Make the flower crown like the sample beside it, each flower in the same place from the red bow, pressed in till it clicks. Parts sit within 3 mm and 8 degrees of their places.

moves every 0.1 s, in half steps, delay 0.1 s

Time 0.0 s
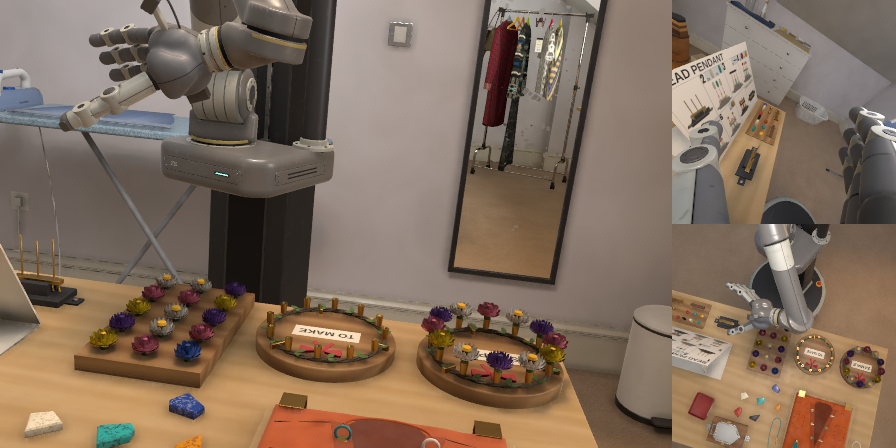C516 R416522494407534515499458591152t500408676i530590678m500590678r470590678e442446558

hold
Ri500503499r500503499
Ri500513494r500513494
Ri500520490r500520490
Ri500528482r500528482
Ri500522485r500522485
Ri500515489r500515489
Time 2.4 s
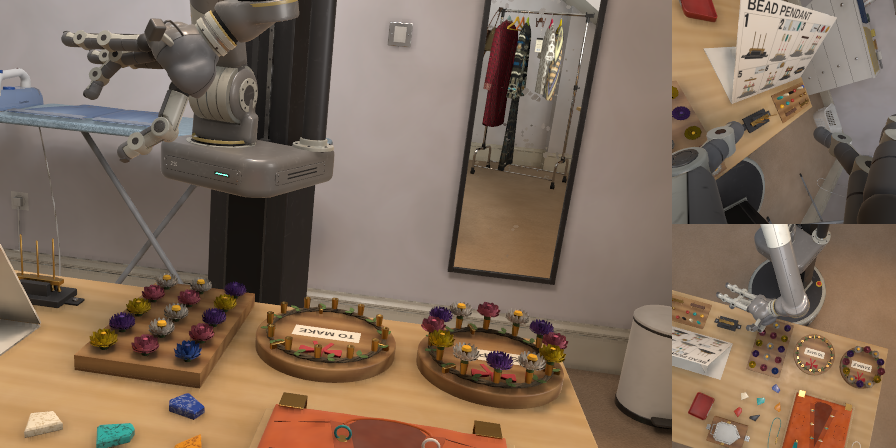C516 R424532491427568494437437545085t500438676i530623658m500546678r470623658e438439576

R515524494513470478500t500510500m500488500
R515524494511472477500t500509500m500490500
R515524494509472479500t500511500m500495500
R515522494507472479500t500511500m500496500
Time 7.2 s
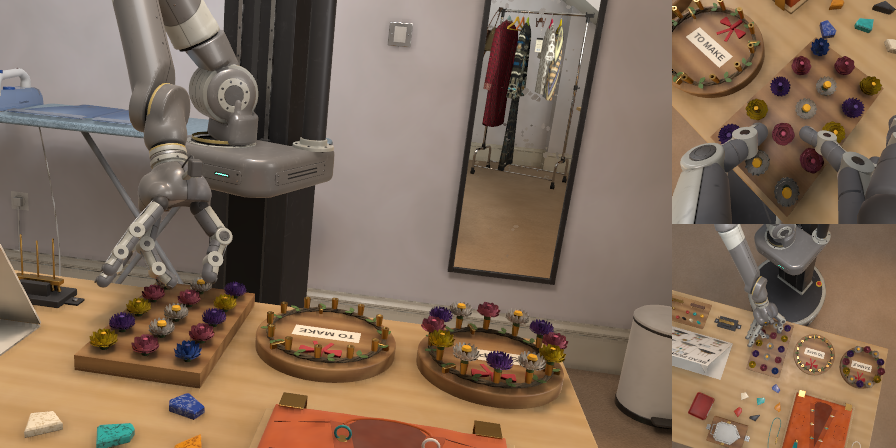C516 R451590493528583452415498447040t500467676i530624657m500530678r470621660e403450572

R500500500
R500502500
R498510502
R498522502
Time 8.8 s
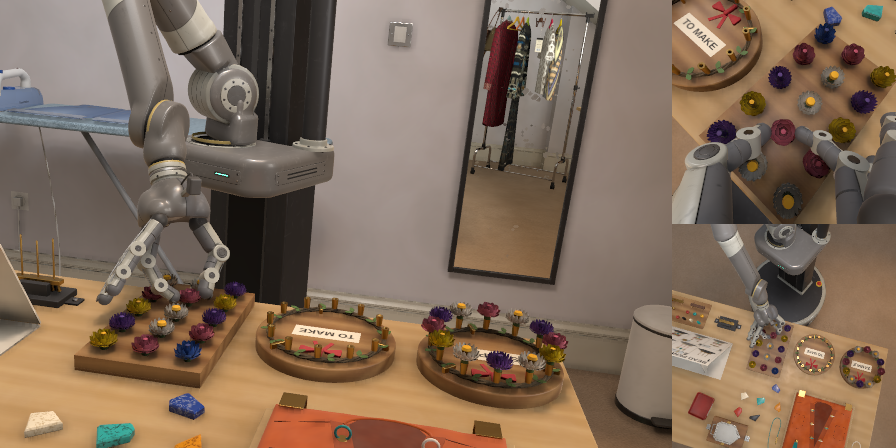C516 R451596493528583452415498447029t500472675i530617664m500524677r470618663e401453567

R508440497i500492505r500492506
R523440495i500492505r500492505
R542452490i500492505
R563472482i500492505r500497502
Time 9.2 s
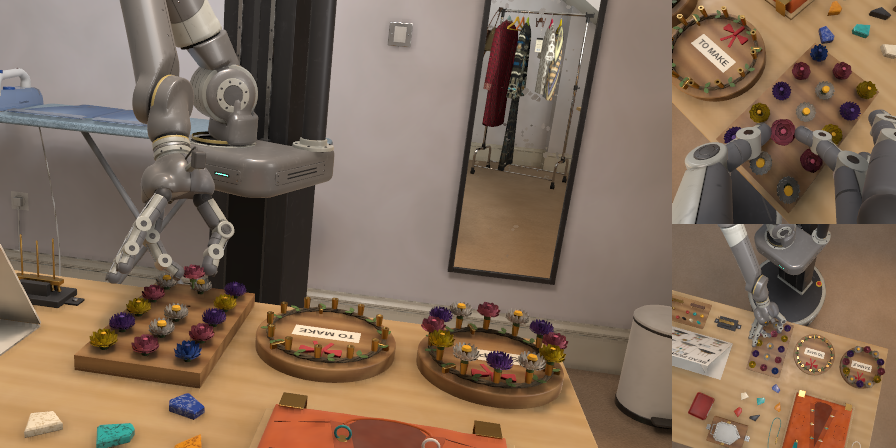C516 R455584492528583452415498448029t500472676i530607670m500524678r470607670e410445576

R577486480i500492505r500496502
R581496481e560494464
R581500481r500497501e556498463
R578500478i500499500r500497501e555500465
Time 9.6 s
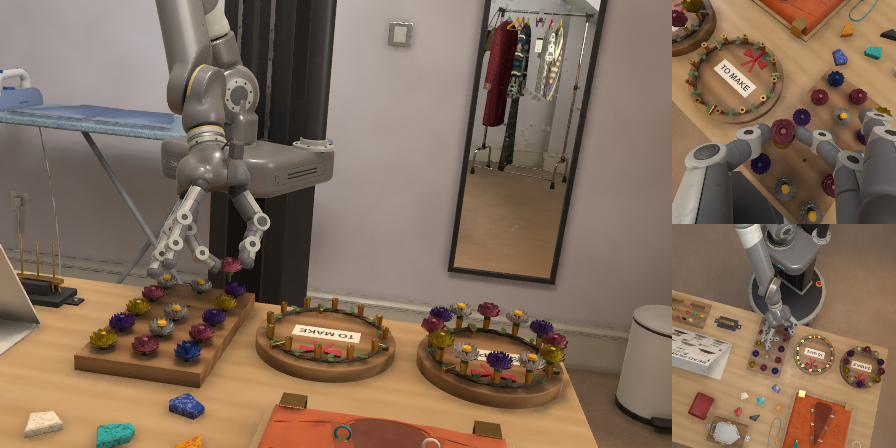C516 R471581488528583452415498447029t500472676i530599675m500524678r470602673e423443569

R579498481r500496502e555502469
R579498481r500495502e554502471
R581500481i500498501r500495502e556506471
R583500481e556508471
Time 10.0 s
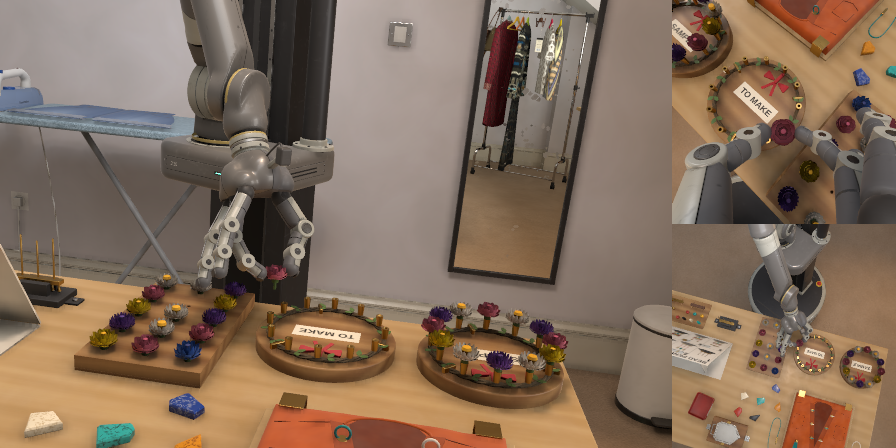C516 R489581483528583452415498447029t500472676i530598675m500524678r470598675e436444562

R588498480e556510471
R592498476e551516469
R594502477e547520466
R592504478e549522466
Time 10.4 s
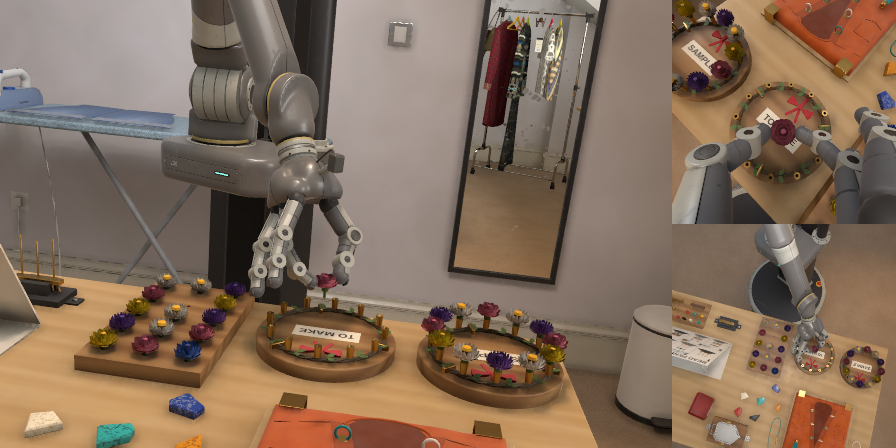C516 R511582477528583452415498447029t500472676i530596676m500524678r470596676e448447555

R579510483
R565518485
R540520489
R521514495
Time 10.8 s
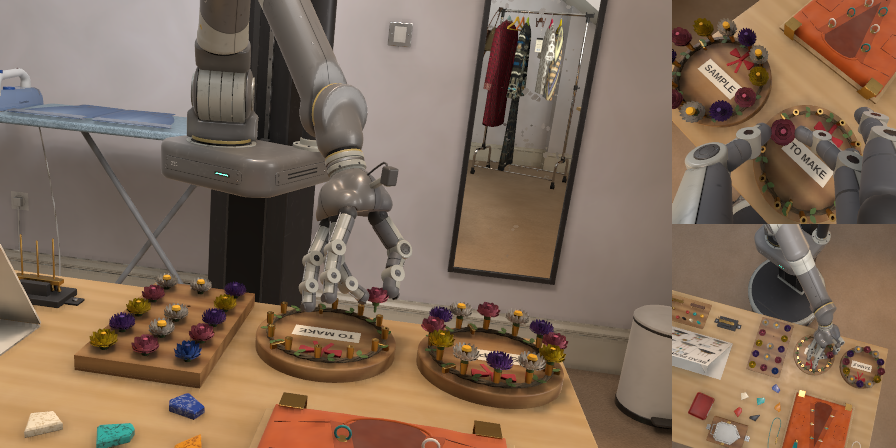C516 R525585474528583452415498447029t500472676i530596676m500524678r470596676e455453548

R508506499
hold
hold
hold
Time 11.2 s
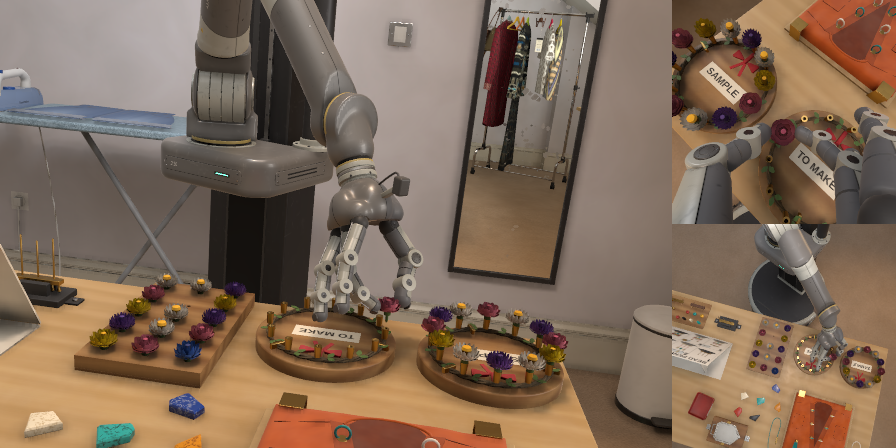C516 R526586474528583452415498447029t500472676i530596676m500524678r470596676e455454546

hold
hold
R500502500
R500506500
R500508500
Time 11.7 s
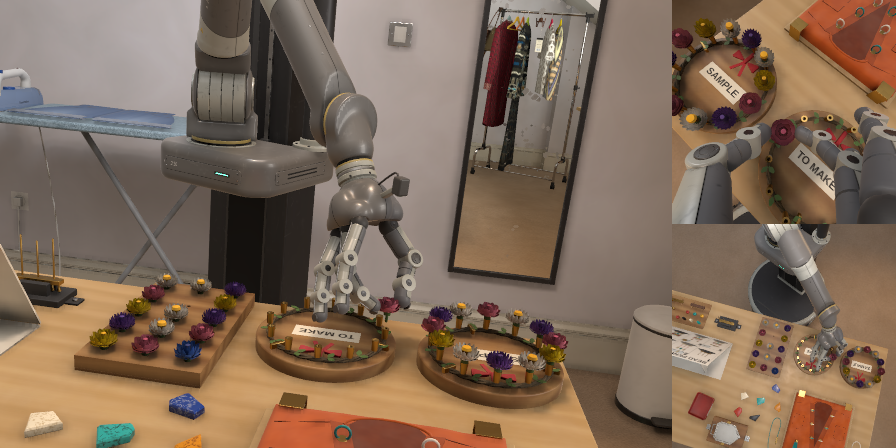C516 R526587474528583452415498447029t500472676i530596676m500524678r470596676e455454546

R500510500
R500510500
R500510500
R500510500
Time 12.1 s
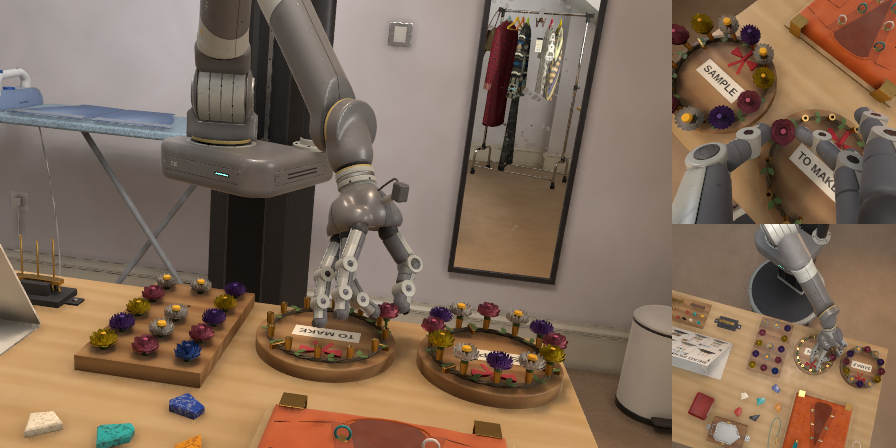C516 R526589474528583452415498447029t500472676i530596676m500524678r470596676e455456544

R500510500
R500508500
hold
hold
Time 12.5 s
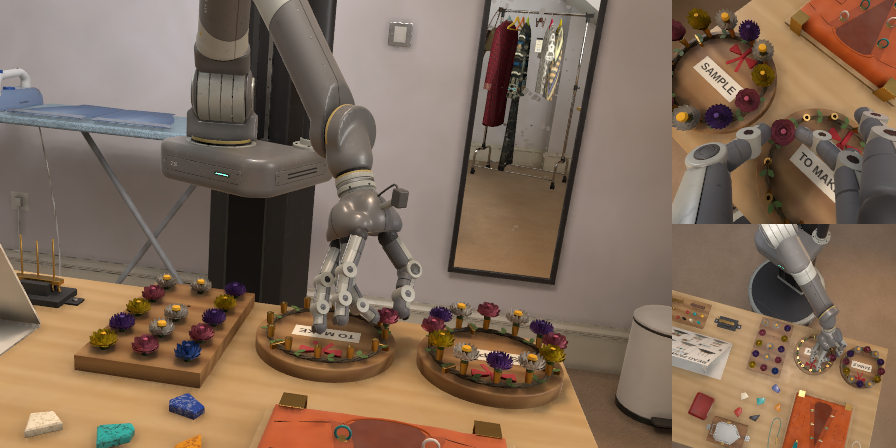C516 R526591474528583452415498447029t500472676i530596676m500524678r470596676e455457542

hold
R500510500t500514496m500481494r500499500
R500518500t500516495m500478492
R500516500t500516494m500477491
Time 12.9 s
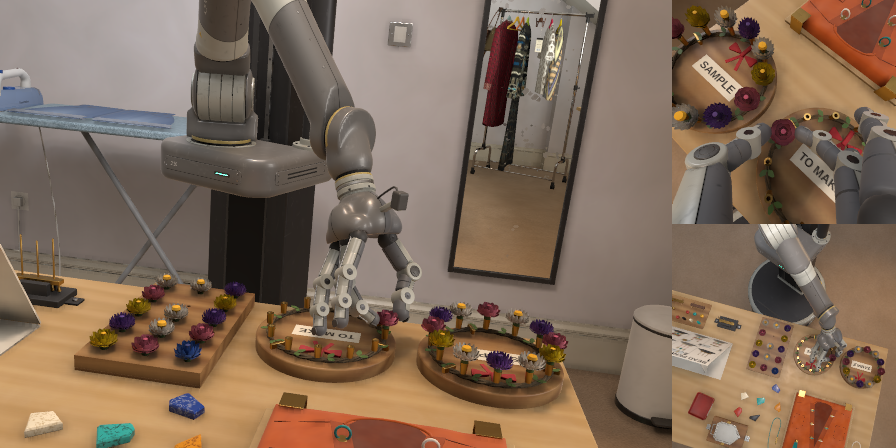C516 R526592474528583452415498447029t500472675i530596676m500524678r470595676e454458541

hold
R500502500
R500492500
R500490500
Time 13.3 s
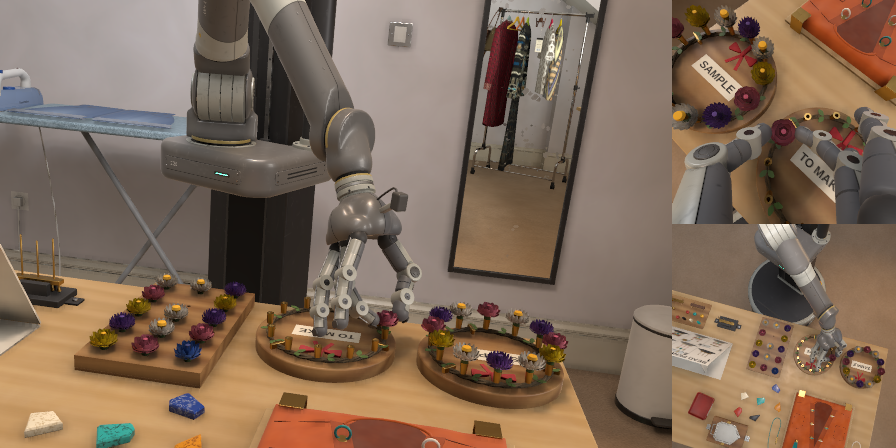C516 R526592474528583452415498447028t500472675i530596676m500524677r470594676e455458542

hold
hold
R500494500t500512496m500482494
R500496500t500504499m500494498
Rt500499500m500501500
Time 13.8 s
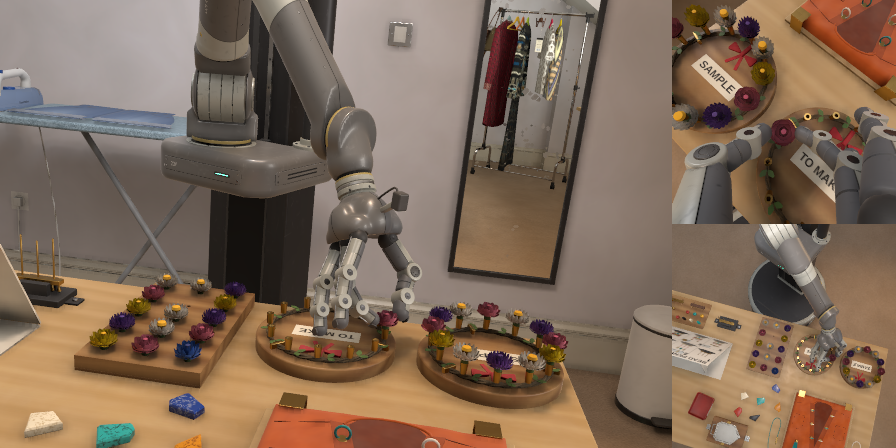C516 R526592474528583452415498447029t500472675i530596676m500524678r470594676e455457542

R500498500t500498500m500502500
Rt500497500m500503500
R498500500
Rt500498500i500502499m500502500r500502499
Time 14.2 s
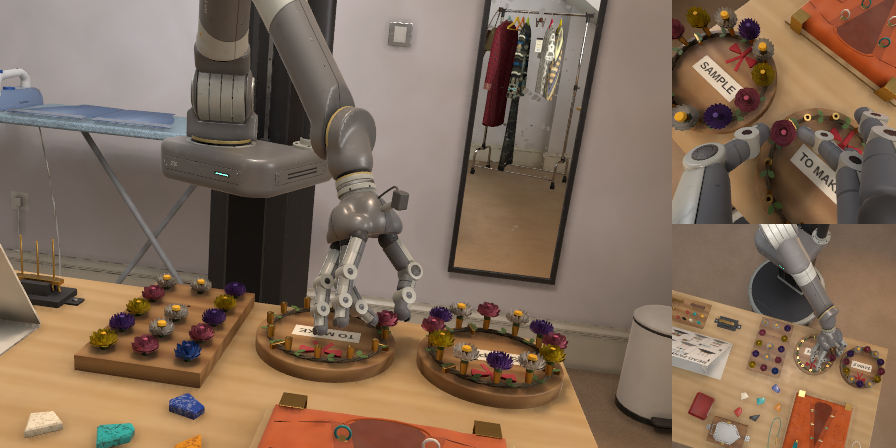C516 R526591474528583452415498447035t500469675i530596676m500527678r470594676e455457542

Rt500499500i500508496m500502500r500509496
Ri500516490m500502500r500515492
Ri500516490m500502500r500521488
R498500502i500516489r500519487
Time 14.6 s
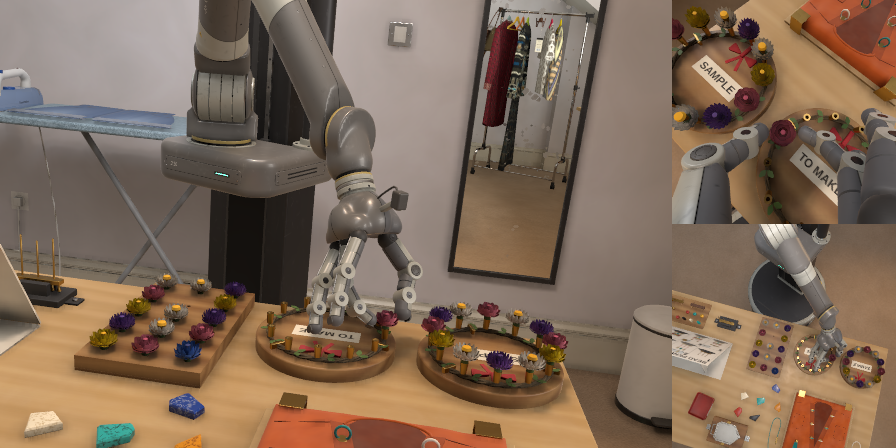C516 R526591474528583452415498447038t500468675i530609669m500530678r470608669e455457542

Rt500499500i500513490r500515489
Ri500511492r500509493
Ri500507494
R500494500i500504497r500502498
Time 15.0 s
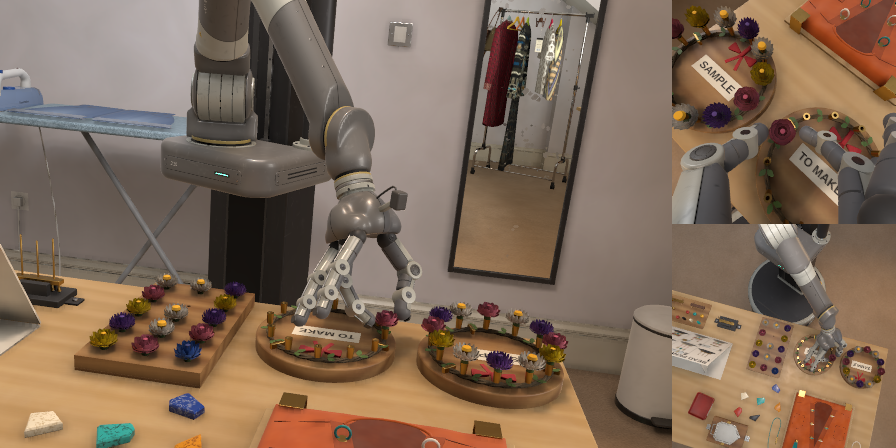C516 R526591474528583452415498447040t500467675i530623658m500530678r470624657e455457542

R500484500
R490470501i500504497
R474454498i500502498r500501499
R450450497
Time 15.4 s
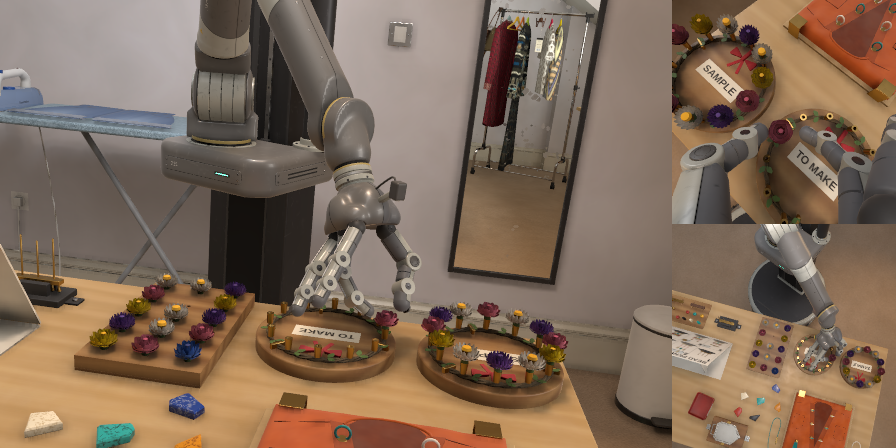C516 R523585474528583452415498448040t500467675i530624657m500530678r470624657e455452548

R426462496500498500500
R406480491500496500500
R398494492e449486521
R394500491500498500500e438492512
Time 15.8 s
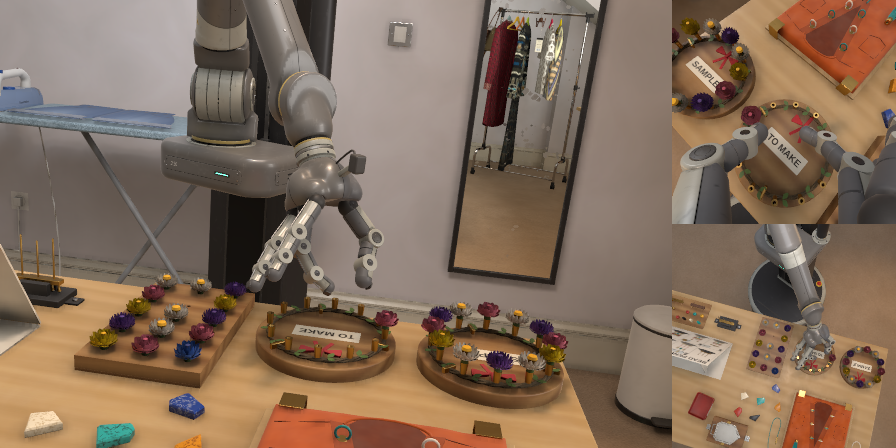C516 R505579472529583452416498446040t500467675i530624657m500530678r470624657e446447557

R394502491502498500500e434496509
R392502493502496500500e438498514
R390502491e443498516
R390502493500498500500e455498518
